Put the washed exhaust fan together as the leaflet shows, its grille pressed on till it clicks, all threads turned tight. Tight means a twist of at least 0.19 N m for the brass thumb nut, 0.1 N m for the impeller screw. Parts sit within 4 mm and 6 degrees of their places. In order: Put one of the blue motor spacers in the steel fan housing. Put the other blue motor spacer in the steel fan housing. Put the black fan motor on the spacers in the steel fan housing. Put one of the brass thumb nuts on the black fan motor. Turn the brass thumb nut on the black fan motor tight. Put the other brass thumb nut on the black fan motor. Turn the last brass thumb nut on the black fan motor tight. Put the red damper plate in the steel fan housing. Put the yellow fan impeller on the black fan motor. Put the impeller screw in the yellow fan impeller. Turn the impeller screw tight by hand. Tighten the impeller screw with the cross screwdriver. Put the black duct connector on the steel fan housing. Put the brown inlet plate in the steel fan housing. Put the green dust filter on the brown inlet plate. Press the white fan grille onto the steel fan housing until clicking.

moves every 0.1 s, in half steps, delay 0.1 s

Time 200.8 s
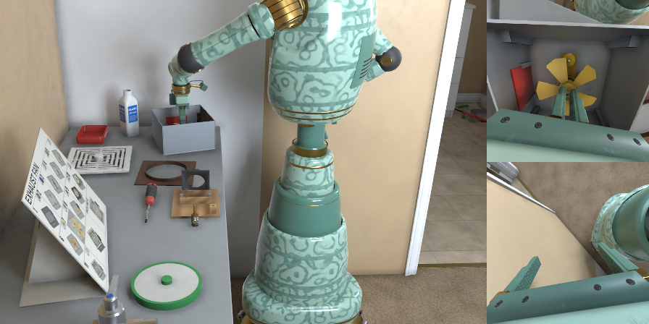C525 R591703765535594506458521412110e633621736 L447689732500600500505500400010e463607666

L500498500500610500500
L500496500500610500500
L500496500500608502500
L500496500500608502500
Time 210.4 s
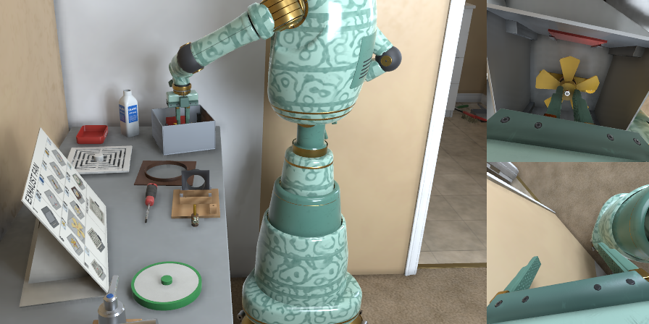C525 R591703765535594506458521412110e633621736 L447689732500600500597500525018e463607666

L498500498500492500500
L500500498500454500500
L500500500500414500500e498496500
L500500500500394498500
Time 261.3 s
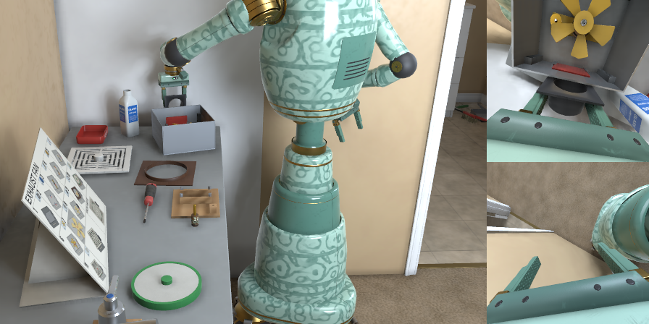C525 R611703755535594493430521432110e640621714 L436679760500600499406500466065e450609691

L502510496
L502510498
L500510498
L500510500
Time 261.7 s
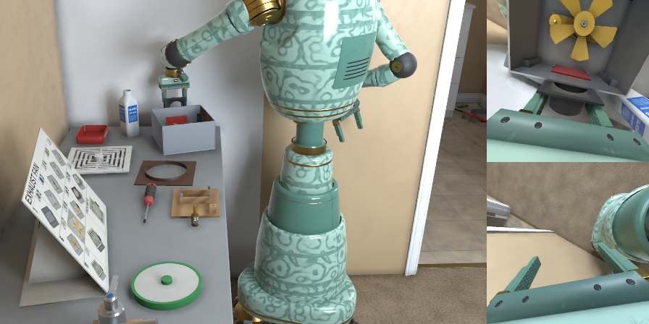C525 R611703755535594493430521432110e640621714 L437681760501600499406500466065e451610691

L502510500
L502510500
L500512500
L500512500
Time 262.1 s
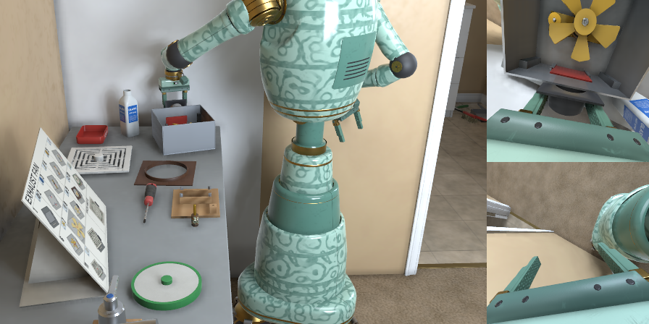C525 R611703755535594493430521432110e640621714 L437684760500600499406500466065e451611692

L500510500
L500510498
L500510500
L500510500
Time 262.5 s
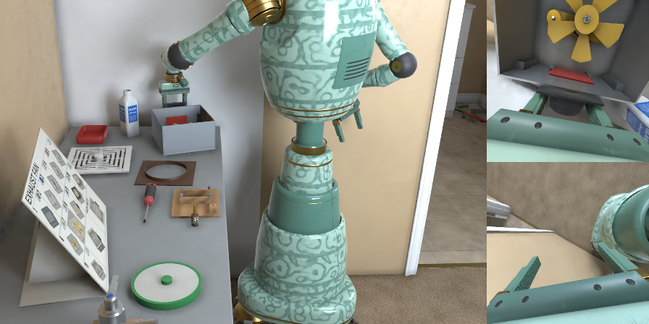C525 R611703755535594493430521432110e640621714 L437687760501600499406500466065e453612692

L500510500
L500510500
L502510500
L502510500
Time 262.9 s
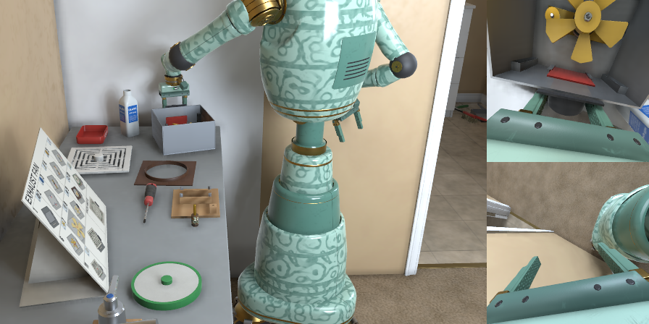C525 R611703755535594493430521432110e640621714 L437689760501600499406500466065e453612693

L500510498
L500510498
L500512500
L500512500
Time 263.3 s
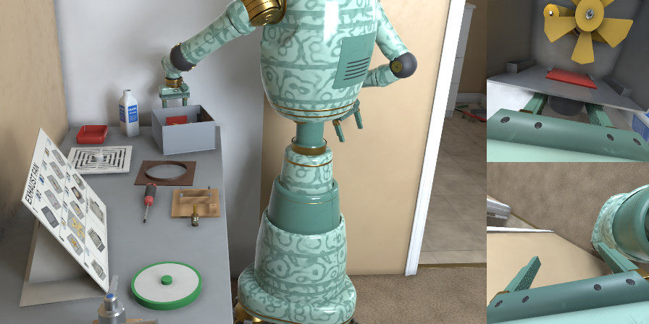C525 R611703755535594493430521432110e640621714 L437691760501600499406500466065e454613694

L500510500
L500510500
L500510500
L500510500
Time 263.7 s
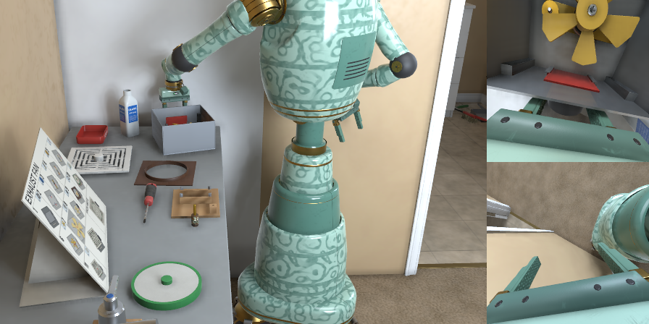C525 R611703755535594493430521432110e640621714 L437694760501600499406500466065e455614695

L500510500
L500508500
L500506500
hold
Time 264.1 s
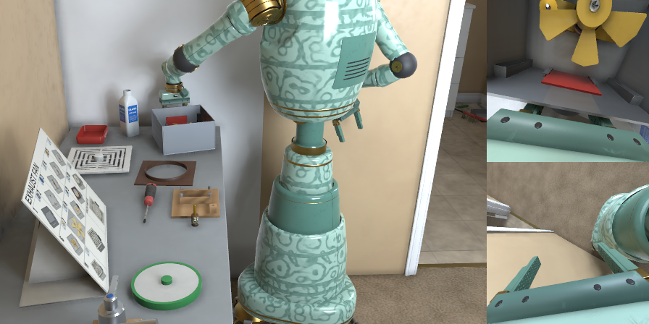C525 R611703755535594493430521432110e640621714 L437696760501600499406500466065e456615696

hold
L502502500500500500515
L502496498
L502480498
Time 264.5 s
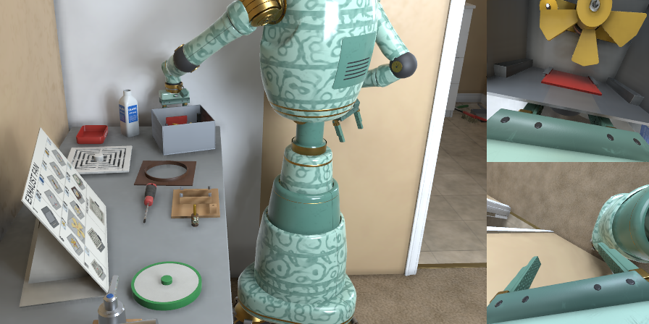C525 R611703755535594493430521432110e640621714 L437696760501600498406500466065e456615696

L500458500
L500426498500500502500
L500402496
L495398480500508500500
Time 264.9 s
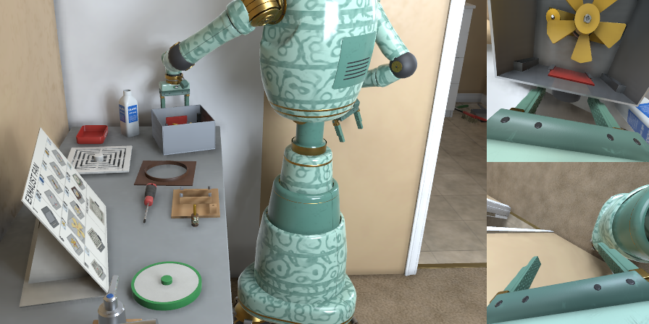C525 R611703755535594493430521432110e640621714 L437684759500600499406499466080e453612692

L488408461500518498492
L479430433500526498500
L468450413500534500482
L461470400498538500500
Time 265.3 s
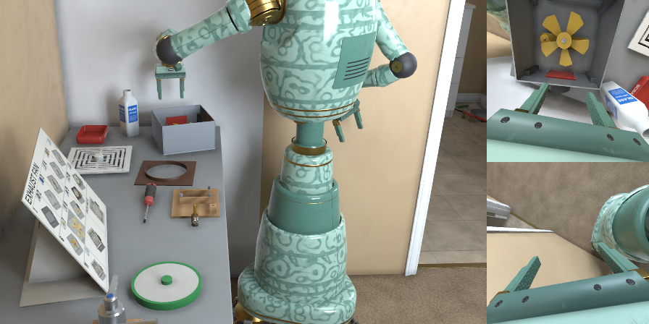C525 R611703755535594493430521432110e640621714 L433667749500600500402500480057e445605680

L457482396498538500483
L455488396500536500500
L455488396500536500487
L461494394500536500500
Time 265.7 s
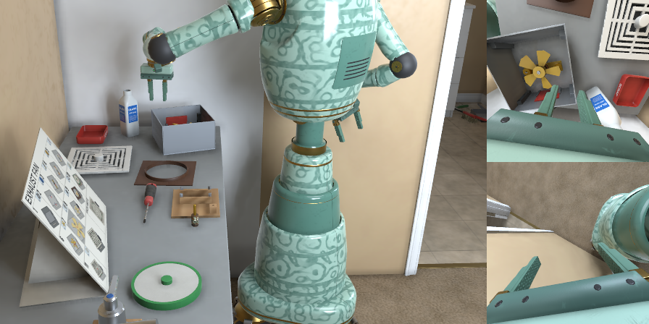C525 R611703755535594493430521432110e640621714 L424663727499600500400499507025e442599660

L469504397498536500500
L481520399498536500500
L493538400500536500500
L503550402500536500500
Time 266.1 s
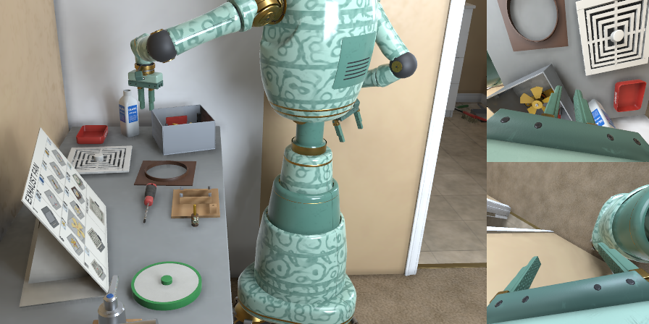C525 R611703755535594493430521432110e640621714 L418665705500600500406500534024e444593642

L509554403500534500497
L524554407500534500500
L536550414500534500500
L539540430500528500500
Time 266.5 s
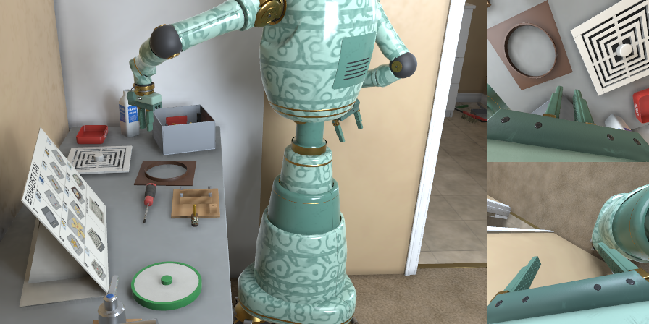C525 R611703755535594493430521432110e640621714 L422677685500600500418500557021e449587629

L532526452500520500500
L519514473500512500500
hold
L502500500
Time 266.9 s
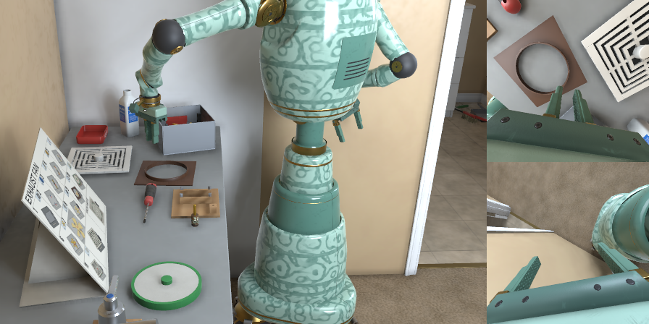C525 R611703755535594493430521432110e640621714 L427682676500600501426499567021e452582624

hold
hold
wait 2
L498518498
L498538498
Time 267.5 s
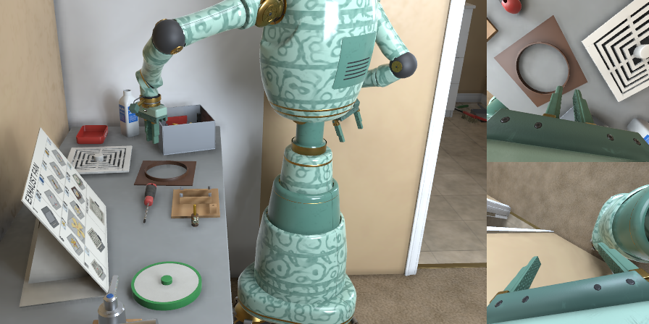C525 R611703755535594493430521432110e640621714 L427682676500600501426499567021e452582624

L498564498
L496580496498498500497
L498576496
L500560500
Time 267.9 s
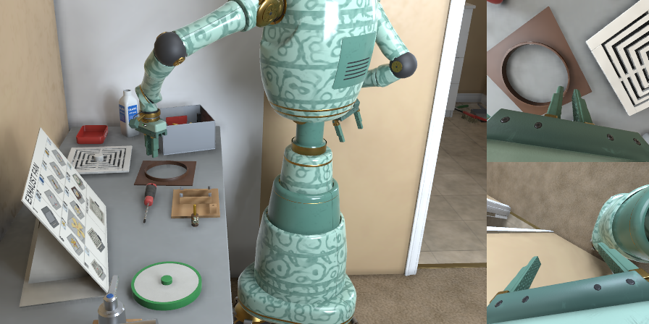C525 R611703755535594493430521432110e640621714 L427697675501600500425501566018e452591627

L500538500
L500520500
hold
hold
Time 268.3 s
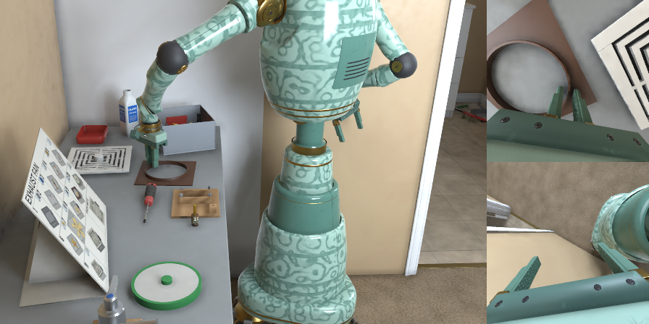C525 R611703755535594493430521432110e640621714 L427704675500600500425500566018e453598631

hold
L500500500
L500500500500500500482
hold
hold
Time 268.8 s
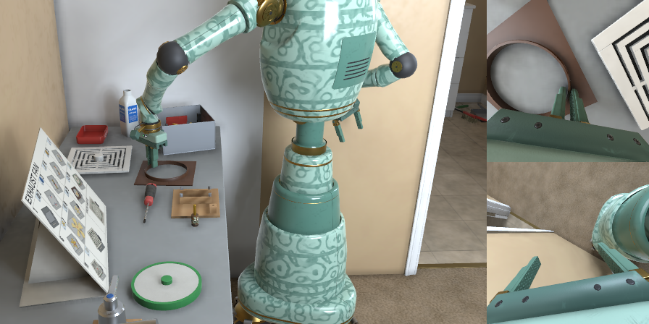C525 R611703755535594493430521432110e640621714 L427704675500600500425500566003e453599631

hold
hold
hold
L500464500500502500500
L496428502500504500500
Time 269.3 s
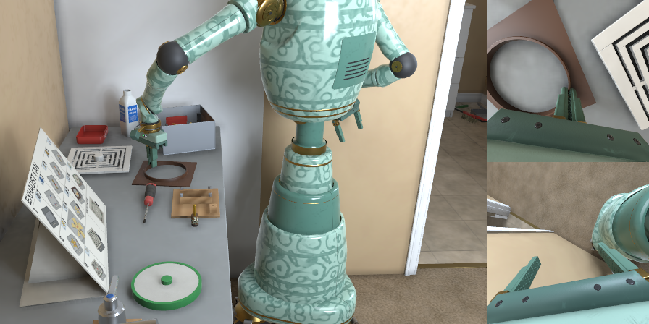C525 R611703755535594493430521432110e640621714 L427704675500600500425500566003e453599631

L490404508500512500500
L485396517500518500500
L481394521500520498500
L481398527500520498500
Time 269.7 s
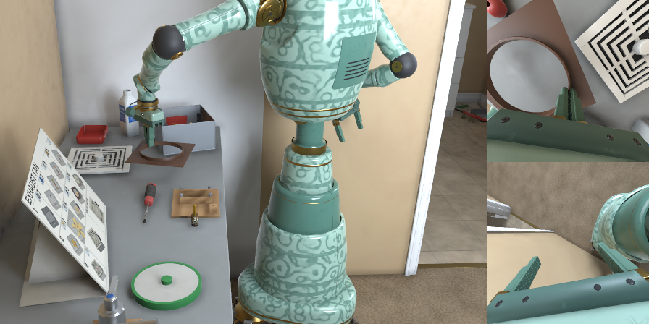C525 R611703755535594493430521432110e640621714 L424683677499600500432500573003e451587626

L488414543500514500500
L493432564500506500500
L496448586500500500500
L501460598500494500500
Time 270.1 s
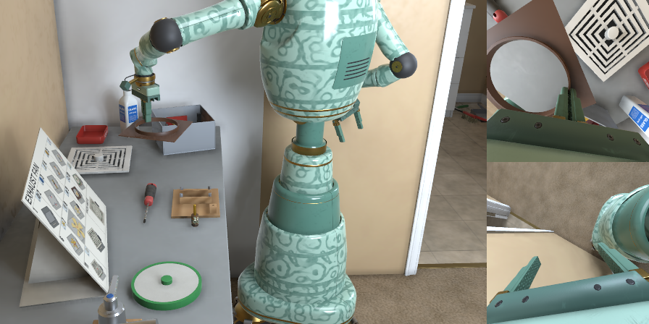C525 R611703755535594493430521432110e640621714 L422666688500600500438500578003e450582626

L505470604500490500500
L511476602500488500500e476538575
L521488599500480500500
L529500595500472500500
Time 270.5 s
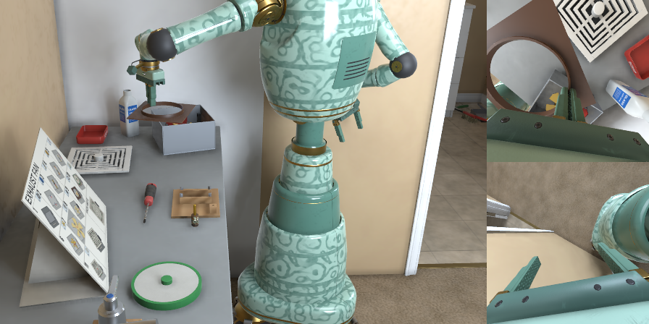C525 R611703755535594493430521432110e640621714 L423660710500600500432500573003e445592640

L538512592500466500500
L542516590502464498500
L542522588502462498500
L536528580500464500500
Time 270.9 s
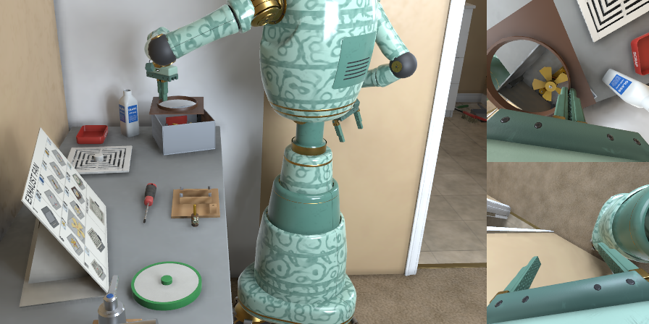C525 R611703755535594493430521432110e640621714 L431663730500600500416500554003e443599657

L525540555500474500500
L511546525500486500500
L502532508502494500500
hold
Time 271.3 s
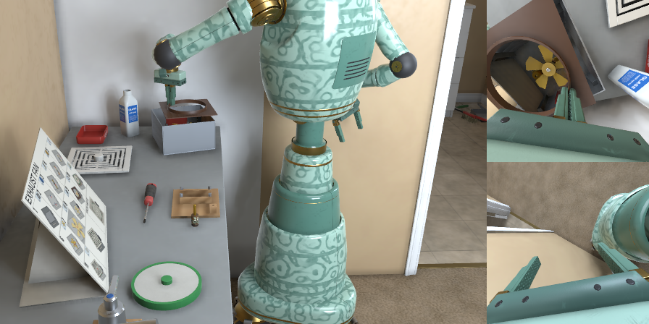C525 R611703755535594493430521432110e640621714 L436672741500600499408500539003e445605669

hold
hold
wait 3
L500500498498498500500
L496500498
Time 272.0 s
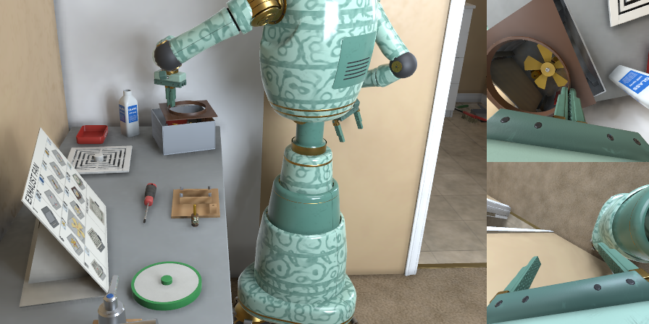C525 R611703755535594493430521432110e640621714 L435672741500600500408500539003e445606669

L494502496500498500500
L492502496500496500500
L492504494500496500500
L492504496500496500500
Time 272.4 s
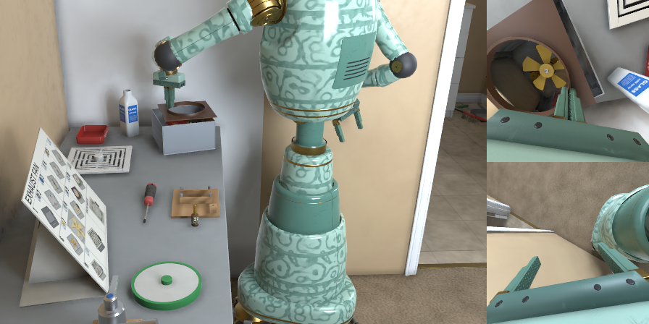C525 R611703755535594493430521432110e640621714 L434673740500600500407500537003e445606669

L490504494500496500500
L490504494500496500500
L490504494
L492504494500496500500
